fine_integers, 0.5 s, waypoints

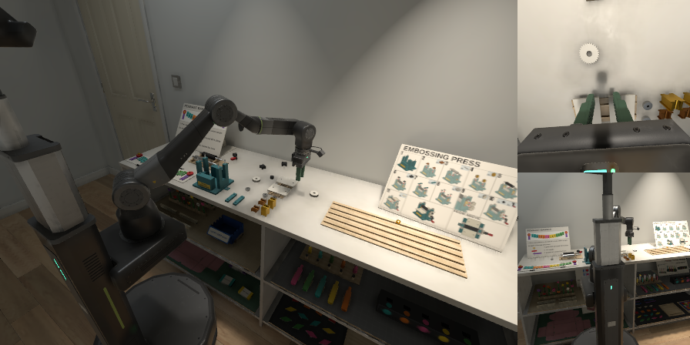R 616 -435 95, 0 0 -100, -100 0 0, 31. Base. Camera -317 -756 654, 75 44 -49, 51 -86 1
61610,-43525,9549,22204,-22194,36,3118,0,0,0

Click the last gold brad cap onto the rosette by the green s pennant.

61605,-43569,9526,22203,-22203,-39,3118,-3,-7435,-30
